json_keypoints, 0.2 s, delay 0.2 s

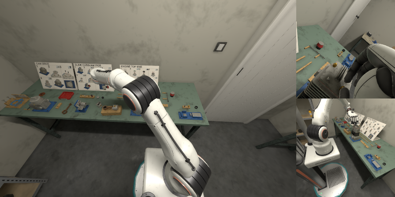R 553 305 1045, 3 -23 -97, 19 -96 23, 3, tips 24 48 154, 25 85 156, 9 61 102, -14 57 93, -31 57 83. Base. Head 3 49. Camera 19 164 1634, 65 3 -76, 5 -100 0
{"arm": {"points": [548.9, 332.3, 1161.4, 550.8, 316.0, 1042.0, 555.1, 294.0, 1047.3], "thumb": [24.0, 48.2, 154.2], "index": [25.3, 84.6, 156.3], "middle": [9.1, 60.5, 101.8], "ring": [-13.9, 57.4, 93.1], "little": [-31.0, 56.8, 82.9]}, "base": [0.0, 0.0, 0.000], "head": [0.053, 0.862]}

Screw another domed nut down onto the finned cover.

{"arm": {"points": [529.3, 326.1, 1161.1, 548.3, 309.5, 1043.2, 565.2, 295.2, 1050.2], "thumb": [24.0, 48.3, 154.2], "index": [25.2, 83.8, 155.8], "middle": [9.1, 61.1, 104.8], "ring": [-13.9, 57.4, 94.0], "little": [-30.0, 55.8, 83.9]}, "base": [-0.1, -0.1, 0.000]}
